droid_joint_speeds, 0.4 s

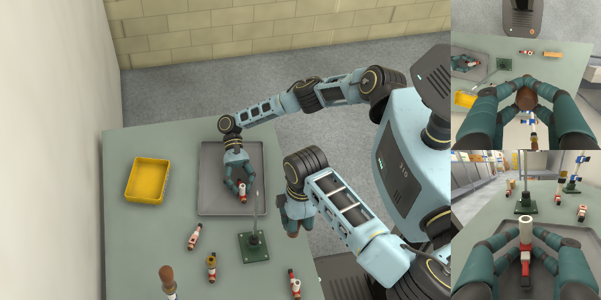R joints 27 42 -43 43 129 -87 -33, 430 -261 35, -1 94 -34, 100 1 0, 20, tips 18 -17 131, 19 18 131, -19 19 131, -19 -19 131. L joints 133 31 -108 111 -54 84 166, 379 72 395, 0 0 -100, -7 100 0, 0, tips 21 3 127, 19 -8 130, -19 -5 128, -19 6 129. Torso joints 721. Base. Camera 615 596 1403, -9 -60 -80, -99 17 -1

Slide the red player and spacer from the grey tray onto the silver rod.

[0.00, 0.00, 0.00, 0.01, 0.00, 0.00, 0.00, 1.00, 0.000, 0.008, -0.004, 0.000, -0.012, -0.007, 0.000, -0.012, -0.005, 0.000, 0.012, -0.005, 0.00, 0.00, 0.00, 0.00, 0.00, 0.00, 0.00, 1.00, 0.000, 0.000, 0.000, 0.000, 0.000, 0.000, 0.000, 0.000, 0.000, 0.000, 0.000, 0.000, 0.000, 0.000, 0.000, 0.000]
